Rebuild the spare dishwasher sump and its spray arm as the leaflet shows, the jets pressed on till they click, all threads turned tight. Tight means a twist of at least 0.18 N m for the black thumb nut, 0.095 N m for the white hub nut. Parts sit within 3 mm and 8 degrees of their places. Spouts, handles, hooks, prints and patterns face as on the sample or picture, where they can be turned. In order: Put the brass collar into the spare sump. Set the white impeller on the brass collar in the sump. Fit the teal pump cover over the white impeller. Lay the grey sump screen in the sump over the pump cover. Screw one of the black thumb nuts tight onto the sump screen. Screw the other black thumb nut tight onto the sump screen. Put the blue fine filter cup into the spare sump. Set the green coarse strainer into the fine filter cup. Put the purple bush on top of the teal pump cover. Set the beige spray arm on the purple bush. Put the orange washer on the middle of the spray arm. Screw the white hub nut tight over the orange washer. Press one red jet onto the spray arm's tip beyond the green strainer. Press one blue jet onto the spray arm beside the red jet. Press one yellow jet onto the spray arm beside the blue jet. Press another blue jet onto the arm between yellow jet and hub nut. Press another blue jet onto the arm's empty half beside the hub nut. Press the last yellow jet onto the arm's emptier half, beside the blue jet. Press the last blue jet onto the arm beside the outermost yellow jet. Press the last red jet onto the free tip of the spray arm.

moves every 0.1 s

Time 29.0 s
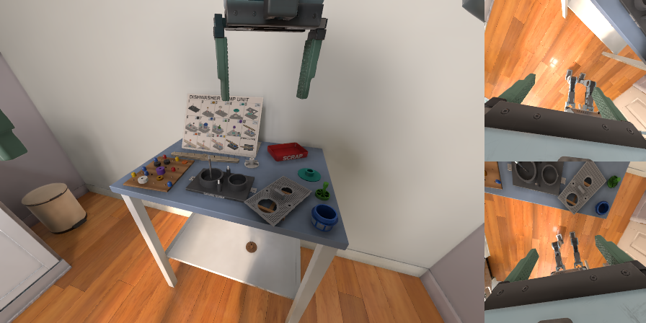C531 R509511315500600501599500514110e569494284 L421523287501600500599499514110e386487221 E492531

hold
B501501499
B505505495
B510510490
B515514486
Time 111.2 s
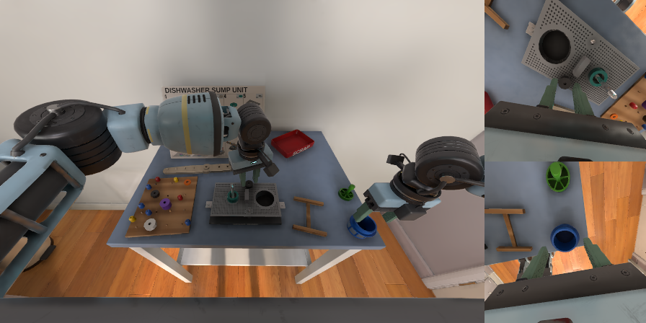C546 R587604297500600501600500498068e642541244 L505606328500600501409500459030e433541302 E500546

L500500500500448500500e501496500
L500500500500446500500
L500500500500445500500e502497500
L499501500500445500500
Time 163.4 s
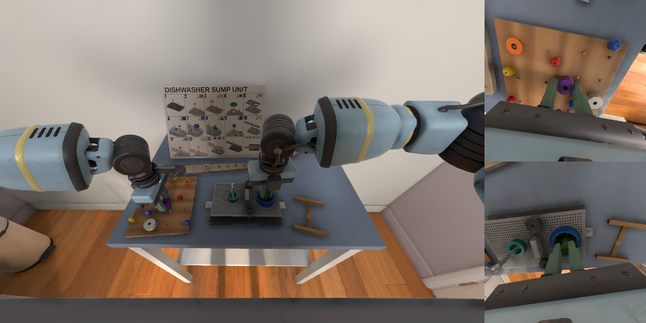C546 R519605317500600501599500510014e591535296 L438618316500600500500500400029e377537276 E500546

hold
hold
hold
R500500500500500500510
R500500500500500500507
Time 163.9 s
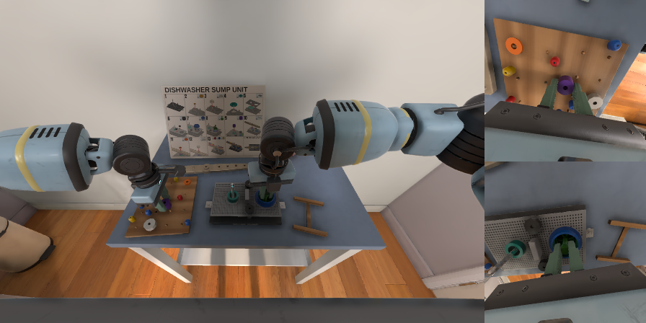C546 R519607317500600501599500510019e591535296 L438618316500600500500500400029e377537276 E500546

hold
hold
hold
hold
R503487500 L503489500500497500500
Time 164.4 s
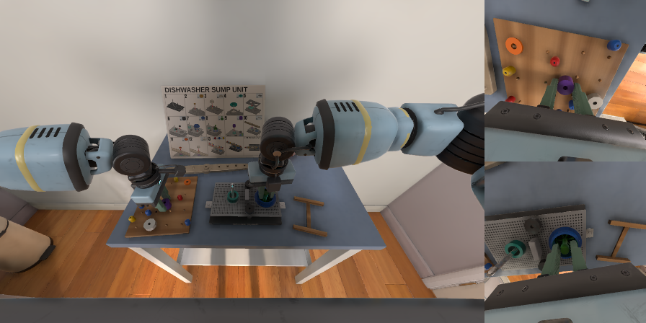C546 R519606317500600501599500510021e591535296 L438618315500600499501499400029e377537276 E500546

R508476500 L508479500500493500500e504488502
R524474500 L520474500500488500500e512485509
R541479500 L532476500500485501500e521486517
R550481501 L540477502500483501500e526484520
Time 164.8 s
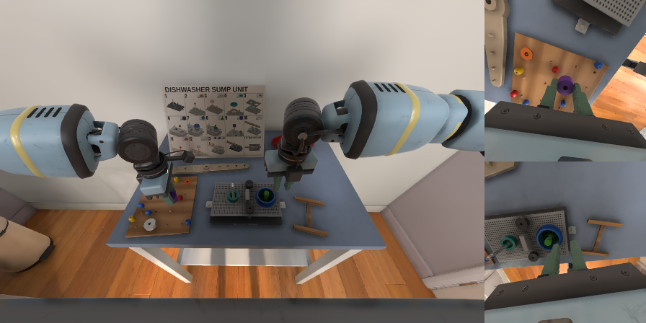C546 R529596317500600502599500510021e601530291 L446608316500600500517500401029e382531279 E500546

R551482501 L542478502500482500500
R550483500 L542479501500482499500
R549483500499500499500 L542480501500482499500
R548483500e531496471 L542479502500482500500e535485517
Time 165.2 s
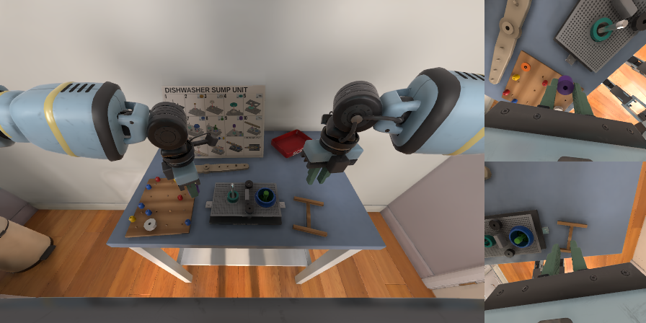C546 R553588317500600501599500511021e618529279 L467598317500600500545500411029e395526288 E500546

R545485500e527496472 L543479502500482500500e537484515
R534489500 L543479501500483500500e537486513
R522494500 L541481501500483499500e537488510
R510498501 L538483502500483499500e535489508
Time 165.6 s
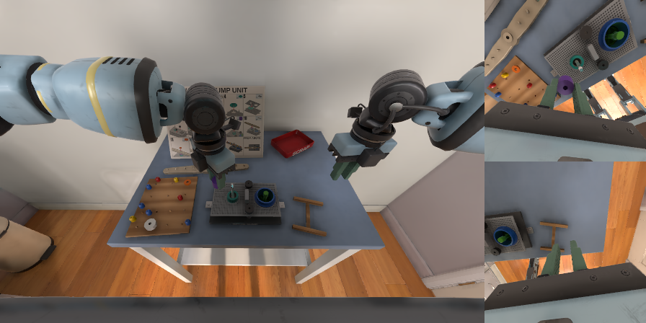C546 R565585317500600501599500511021e626529270 L483591317500600500565500424029e411520294 E500546

R503500500 L533488502500485500500e530492506
L521498500500489500500e520497504
L509506500500494499500
L502508500
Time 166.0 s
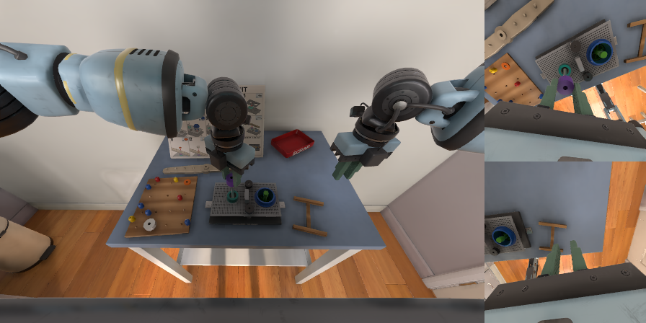C546 R566584317500600500599500511021e627529269 L493589317501600499577499436029e420518296 E500546

hold
L500500500500500500500
hold
hold
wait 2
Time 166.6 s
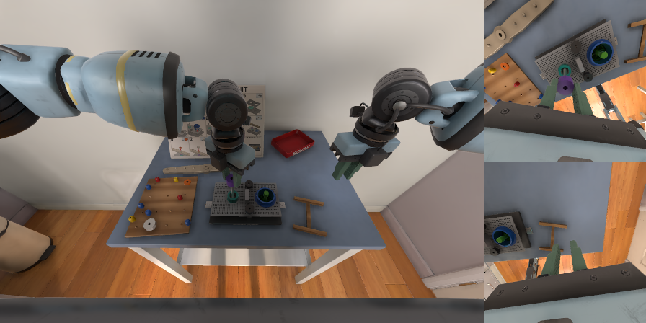C546 R566584317500600500599500510021e627529269 L493589317501600499577499436029e420518296 E500546

L500502500
L500503500501499501500
L500504499
L500504500500500500500
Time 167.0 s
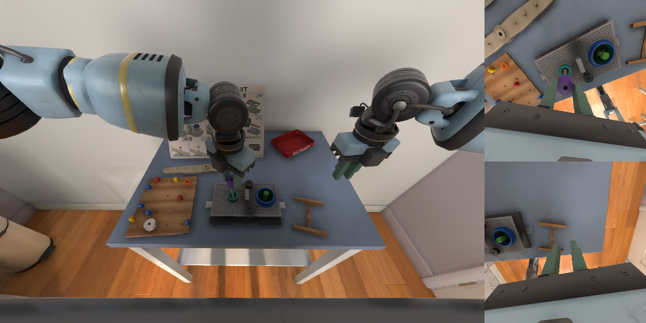C546 R566584317500600500599500510021e627529269 L493591317500600500577500437029e421518296 E500546

L500505500
L500504500
L500502500
hold
hold
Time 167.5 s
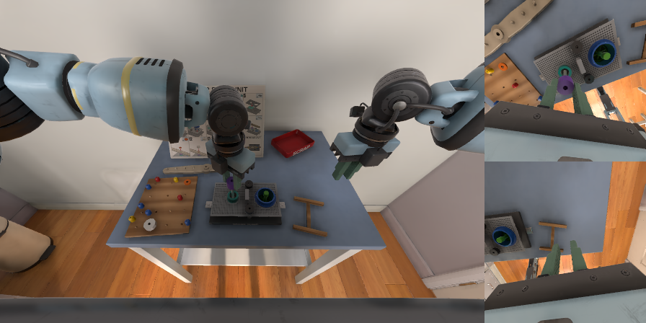C546 R566584317500600500599500510021e627529269 L493592317500600500577499437029e421519296 E500546

L499502501498500498500
L498504501497500496500
L498506501498500497500
L499507500
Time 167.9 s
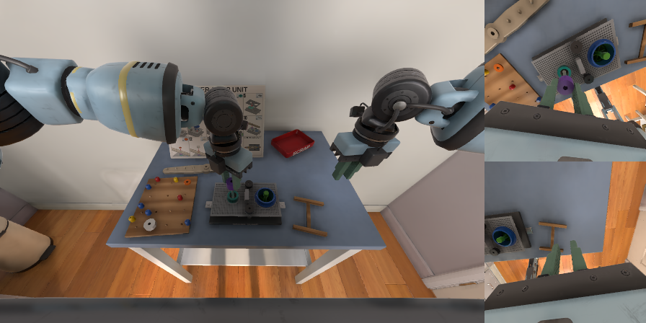C546 R566584317500600500599500510021e627529269 L493593317504600497577494437029e418522296 E500546

L500509500501500502500
L500511500502500503500
L500516500502500503500
L500521499502500502500
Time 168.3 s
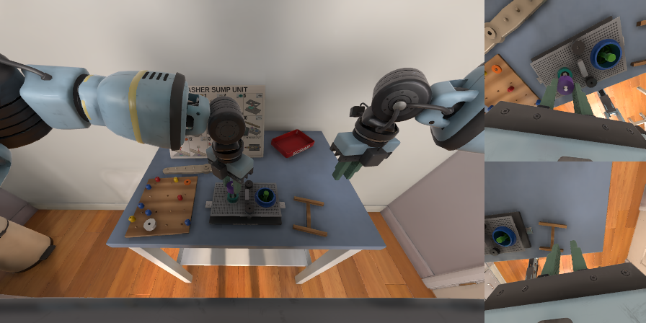C546 R566584317500600500599500510021e627529269 L493598317501600499577498436029e421523297 E500546

L500521499e505508503
L500515500e504505502
L500508500
R500500500
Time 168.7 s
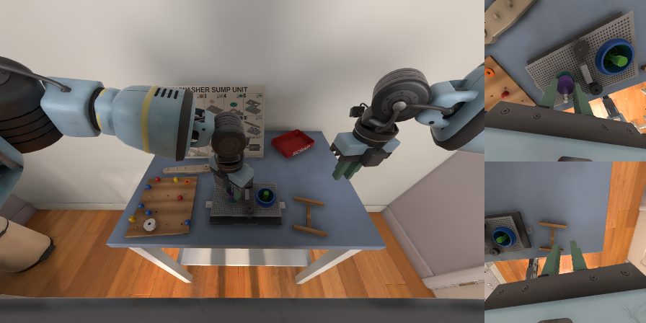C546 R566584317500600500599500510021e627529269 L493605317500600500577500437029e422526298 E500546

hold
hold
L500500500500500500510
L500500500500500500509
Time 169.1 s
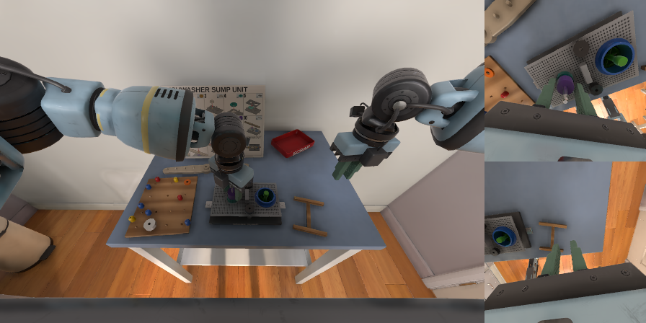C546 R566584317500600500599500510021e627529269 L493605317500600500577500437039e422526298 E500546

hold
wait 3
L500487500
L499473502
L494464509500497500500
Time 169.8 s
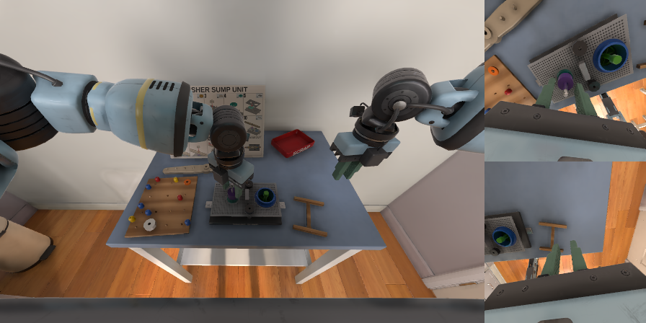C546 R566584317500600500599500510021e627528269 L493601317500600500577500437038e421523297 E500546

L487466518500494500497e491484494
L479480529500492500500e489492494
L472498537500491500500e488502498
L470513540500490501500
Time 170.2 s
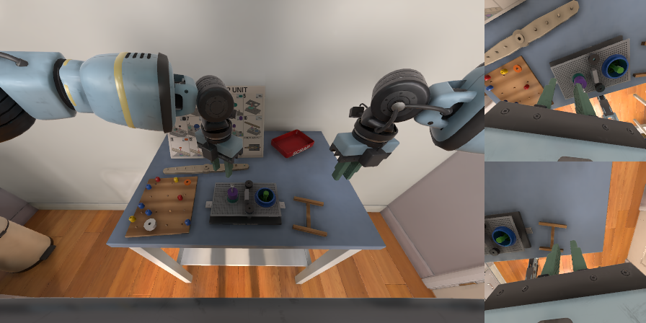C546 R566584317500600500599500510021e627529269 L484591329500600500584499445035e416520296 E500546

L472517540500491500500
L473522538500491500500
L473523538501491500500
L473523537501491500500
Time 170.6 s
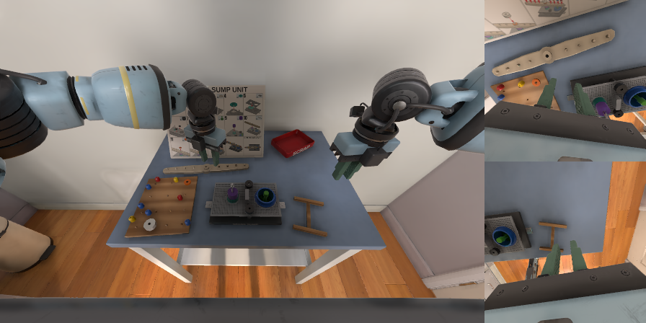C546 R566584317500600501599500510021e627529269 L472600346500600500591499458035e414528297 E500546

L475524534500492500500e505516504
L484522523500494500500e507513504
L494519511
L499512503501499501500
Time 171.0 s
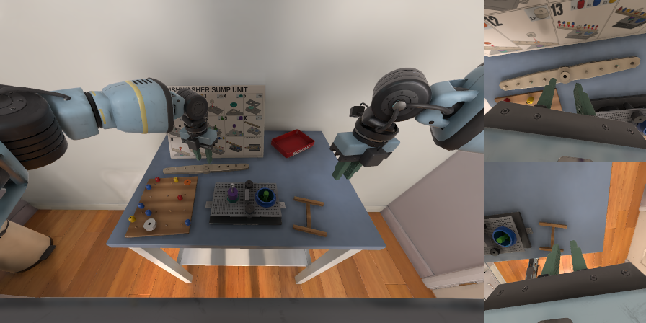C546 R566584317500600501599500510021e627529269 L464610356501600499594499466035e416535299 E500546

hold
hold
hold
hold
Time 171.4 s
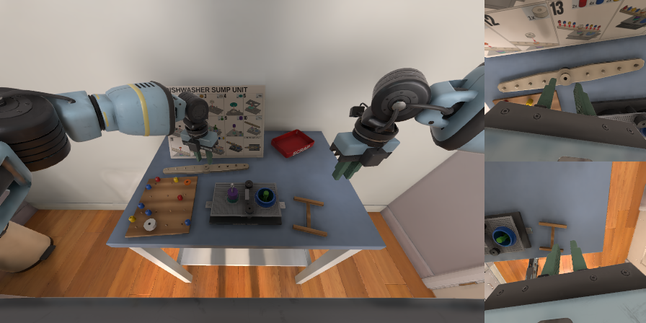C546 R566584317500600500599500510021e627529269 L464611356500600500594500466035e416536299 E500546

L500509500
L500518500
L500521499
L500517500
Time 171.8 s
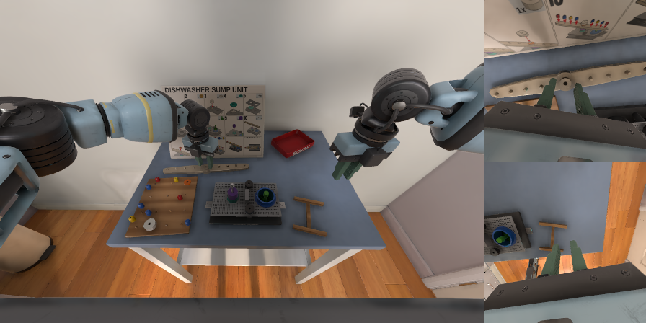C546 R566584317500600500599500510021e627529269 L464617356500600500594500466035e417539299 E500546

L500510500
hold
hold
L500499500500500500478
hold
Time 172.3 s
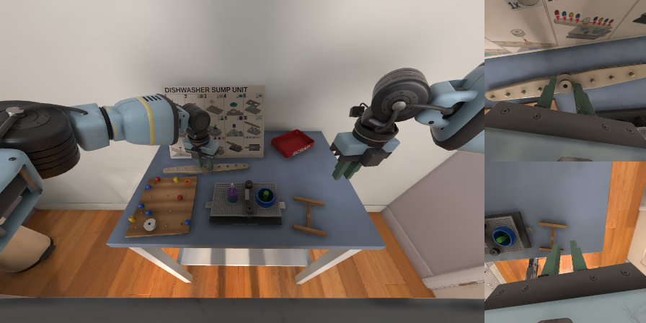C546 R566584317500600500599500510021e627529269 L464619356499600500594500466034e417541299 E500546

L500500500
hold
hold
hold
L501488498500500500490
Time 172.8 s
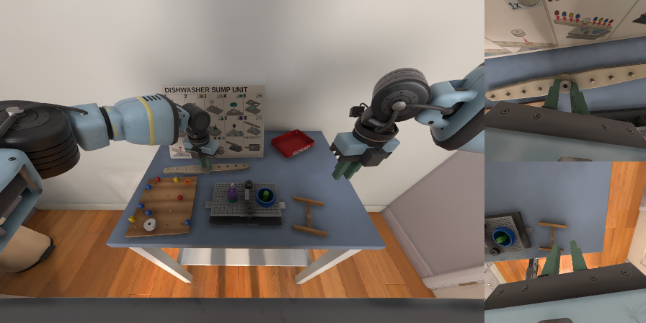C546 R566584317500600500599500510021e627529269 L464619356499600500594500466021e417541299 E500546

L504476494
L512469484500501499500e494477496
L519469473500502500500
L523468468500502500500
